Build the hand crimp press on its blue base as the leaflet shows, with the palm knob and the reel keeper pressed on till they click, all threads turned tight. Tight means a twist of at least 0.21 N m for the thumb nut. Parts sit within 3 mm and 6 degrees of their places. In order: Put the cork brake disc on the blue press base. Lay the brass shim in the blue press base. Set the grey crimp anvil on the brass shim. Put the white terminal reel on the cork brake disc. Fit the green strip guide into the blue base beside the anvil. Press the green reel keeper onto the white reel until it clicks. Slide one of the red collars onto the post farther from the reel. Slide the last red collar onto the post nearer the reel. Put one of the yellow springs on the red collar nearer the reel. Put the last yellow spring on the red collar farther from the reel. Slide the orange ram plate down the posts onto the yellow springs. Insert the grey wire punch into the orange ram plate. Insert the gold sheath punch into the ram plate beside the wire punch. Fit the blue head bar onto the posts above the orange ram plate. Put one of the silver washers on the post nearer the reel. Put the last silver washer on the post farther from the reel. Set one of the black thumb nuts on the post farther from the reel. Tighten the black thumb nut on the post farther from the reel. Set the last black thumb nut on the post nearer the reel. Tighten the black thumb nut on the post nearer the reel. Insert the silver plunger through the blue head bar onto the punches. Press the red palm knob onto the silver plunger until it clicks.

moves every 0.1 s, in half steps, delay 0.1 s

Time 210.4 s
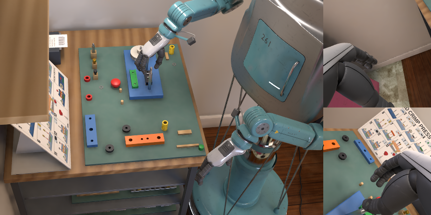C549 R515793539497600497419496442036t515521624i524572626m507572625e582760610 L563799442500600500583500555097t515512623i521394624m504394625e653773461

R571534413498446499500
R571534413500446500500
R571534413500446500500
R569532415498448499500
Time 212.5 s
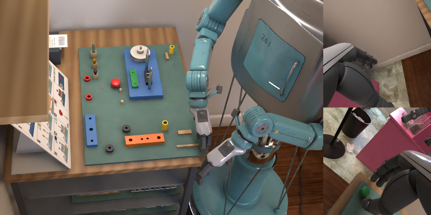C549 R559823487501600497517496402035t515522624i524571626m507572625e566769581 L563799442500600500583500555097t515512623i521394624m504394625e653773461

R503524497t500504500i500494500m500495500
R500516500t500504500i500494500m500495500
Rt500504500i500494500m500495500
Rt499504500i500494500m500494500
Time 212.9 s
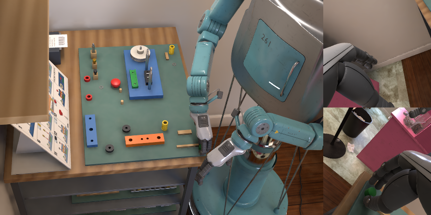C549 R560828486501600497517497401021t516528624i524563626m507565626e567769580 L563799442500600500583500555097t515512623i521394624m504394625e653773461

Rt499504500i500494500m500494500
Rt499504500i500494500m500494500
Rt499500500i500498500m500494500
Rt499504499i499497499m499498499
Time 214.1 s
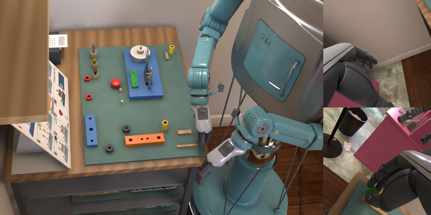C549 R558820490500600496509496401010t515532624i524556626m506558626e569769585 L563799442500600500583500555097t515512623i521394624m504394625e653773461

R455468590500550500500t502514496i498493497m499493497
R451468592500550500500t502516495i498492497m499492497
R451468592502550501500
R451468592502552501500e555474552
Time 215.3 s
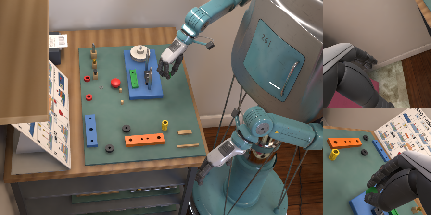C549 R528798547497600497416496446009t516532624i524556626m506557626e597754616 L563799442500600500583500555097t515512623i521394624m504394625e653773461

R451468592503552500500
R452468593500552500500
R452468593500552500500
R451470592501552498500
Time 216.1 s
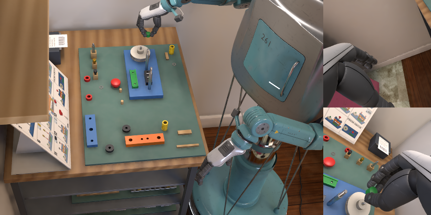C549 R507785586497600500402497519009t516532624i524556626m506557626e596757612 L563799442500600500583500555097t515512623i521394624m504394625e653773461

R479576537501520498500e503514481
R491596516e517512480
R500592503
R503576497
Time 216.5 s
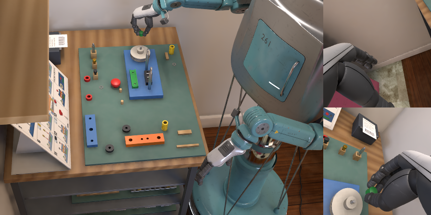C549 R502797595497600501406497535009t516532624i524556626m506557626e595760609 L563799442500600500583500555097t515512623i521394624m504394625e653773461

R501550496
Rt501511497i498493497m500495497
hold
hold
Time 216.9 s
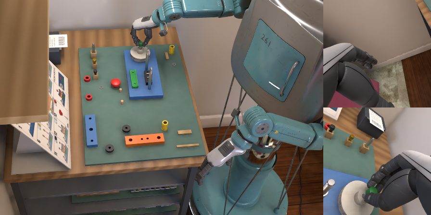C549 R502808594497600501406497535010t516532624i524556626m506557625e597762605 L563799442500600500583500555097t515512623i521394624m504394625e653773461

Ri499494498m500495498
R500502500
R500506500
R500508500498500499500
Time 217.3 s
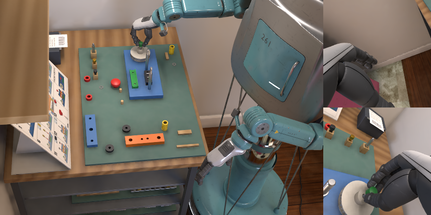C549 R502808594497600501406497535010t516532624i524556626m506557625e597762605 L563799442500600500583500555097t515512623i521394624m504394625e653773461

R500510500
R499510502
R500512500
R500512500
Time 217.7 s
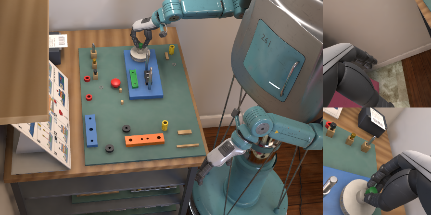C549 R502810595498600500406498535010t516532624i524556626m506557625e597762605 L563799442500600500583500555097t515512623i521394624m504394625e653773461

R500510500
hold
Rt501513497i498493498
Rt501514495i498492497m500494497
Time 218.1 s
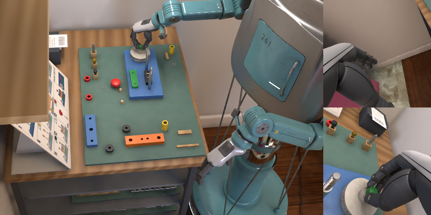C549 R502812594498600500406498535010t516532624i524556626m506557625e597762604 L563799442500600500583500555097t515512623i521394624m504394625e653773461

Rt501516495m500493497
Rt502525490i497487494m499489494
Rt503530487i497485493m499487493
R500506500t502526490i497487495m499489495
R500514500i497488495
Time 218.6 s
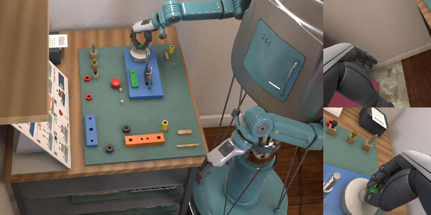C549 R502812594498600500406498535008t516533624i525554625m507557625e597762604 L563799442500600500583500555097t515512623i521394624m504394625e653773461

R500520500t502526489i496488495m499488494
R502528501t503530487i496487494m499486493
R502532501500500497500t503533485i496485493m499485492
Rt503534484m498484492
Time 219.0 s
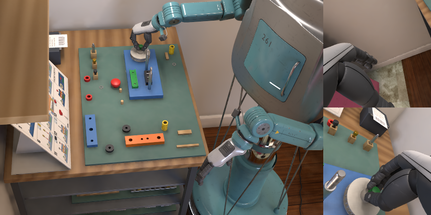C549 R502813594497600500406497535006t517533624i523551624m507556624e597762604 L563799442500600500583500555097t515512623i521394624m504394625e653773461

hold
Ri498487494
hold
hold
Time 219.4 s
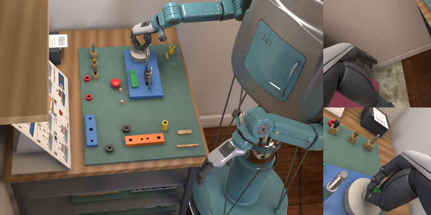C549 R502814594497600500406497534003t516534624i523549623m501554623e597763603 L563799442500600500583500555097t515512623i521394624m504394625e653773461

R502512507t503531486i497491496m504488495
R502502507t502528488i497494497m505489495
R500494506t501525490i497494497m504490496
R500492506t500523491
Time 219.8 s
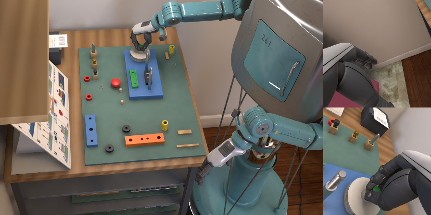C549 R502813594498600500406498534004t518535624i524550624m505557625e597762604 L563799442500600500583500555097t515512623i521394624m504394625e653773461

R499492504t499518493i498493497m499489495
Rt499517494i498493497
hold
Ri497494497
hold
Rt499509497i499497498m500494497
Rt501500500i501499500m500499500
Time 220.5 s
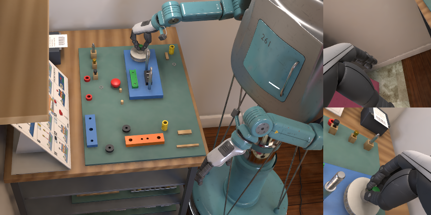C549 R502813594498600500406499535005t518535624i523552624m505557625e597762604 L563799442500600500583500555097t515512623i521394624m504394625e653773461

Rt500499500i501500500m500501500
Rt500499500i500501500m500502500
Rt499499500i500502500m500503500
Rt499498500i500503500m500503500
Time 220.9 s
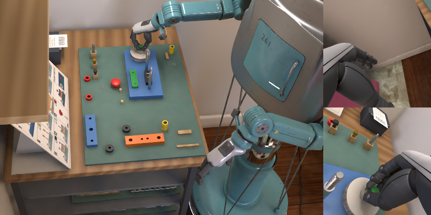C549 R502813594498600500406498535009t519532624i525553625m505559626e597762604 L563799442500600500583500555097t515512623i521394624m504394625e653773461

Rt498492500i501513501m500508500
Rt497489500i501515500m501509500
Rt496490500i499515500
Rt498498500i498507500
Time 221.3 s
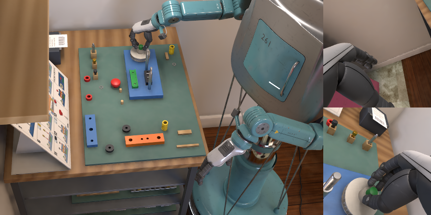C549 R502812595498600500406498535028t517524625i526566625m505567626e597762604 L563799442500600500583500555097t515512623i521394624m504394625e653773461

Rt499502500i499502501m501501500
hold
R498488499i500499500
R495464496
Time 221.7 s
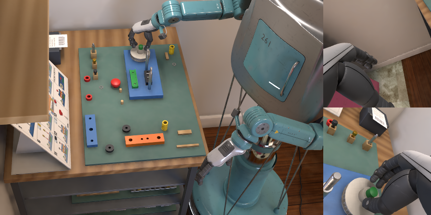C549 R502812594498600500406498535031t515523625i524570626m506569626e597762604 L563799442500600500583500555097t515512623i521394624m504394625e653773461

R495460496
R497478497
R500494500
hold
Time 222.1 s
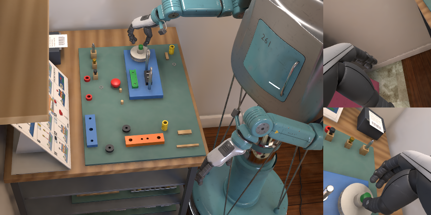C549 R502806594498600500406498535030t515524625i524569625m506569626e596762605 L563799442500600500583500555097t515512623i521394624m504394625e653773461

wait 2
Rt499496501i499505502m500496497
Rt499486502i497517503m499483486
Rt500473501i497529501m499476469
Rt500469498i495530497m499478460
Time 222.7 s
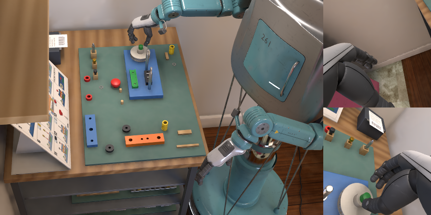C549 R502806594498600500406498535035t515520626i523576627m506564622e596762605 L563799442500600500583500555097t515512623i521394624m504394625e653773461

Rt500476496i494520495m501491467
Rt500487497m501500480
Rm501500490
Rm500500495
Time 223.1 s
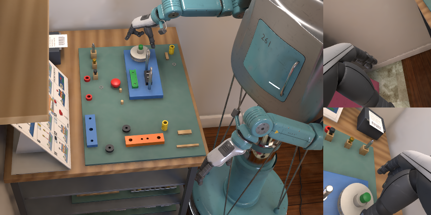C549 R502806594498600500406498535069t515490623i517602625m506544580e596762605 L563799442500600500583500555097t515512623i521394624m504394625e653773461

Rm500499497
R500494500t500503501i499497500
R500472500t500509501i499491500e494492513
R491456495499502502500t500514501i499490500
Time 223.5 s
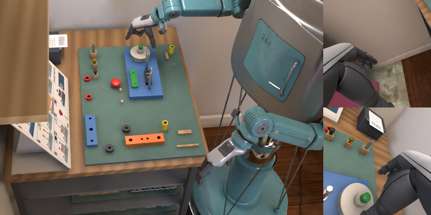C549 R502806594498600500406498535069t515488623i516601625m506544574e596762605 L563799442500600500583500555097t515512623i521394624m504394625e653773461

R464462480492504504500t500514501i500493499
R437482460485506506500t500512500i500492499
R419504450481508507500t500512500i500489500
R413516448479508509500t500512500i500488500
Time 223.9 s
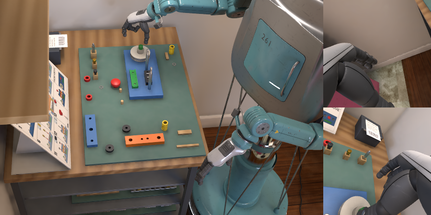C549 R495799589496600495407498537048t515503625i515589625m506544574e589763605 L563799442500600500583500555097t515512623i521394624m504394625e653773461

R415522446479508509500t500511500i500488500
R415524446478508510500t500510500i500495500
R413524445478510510500i500495500
R414526443480510512500t500501500i500495500
